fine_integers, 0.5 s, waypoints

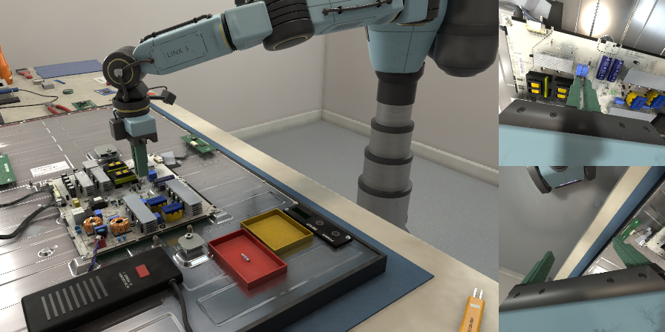R 414 81 1103, 0 0 -100, 0 100 0, 110. L 551 515 878, 1 -1 -100, -70 71 -1, 8. Camera 170 1226 1245, 19 -88 -43, -98 -20 -3
41392,8110,110349,-3,-31413,-6,11000,55060,51460,87793,-11918,29039,-143,763

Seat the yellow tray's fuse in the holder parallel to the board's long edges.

41398,8100,110346,-1,-31409,-8,11000,55019,51658,87393,-12050,28992,-140,0
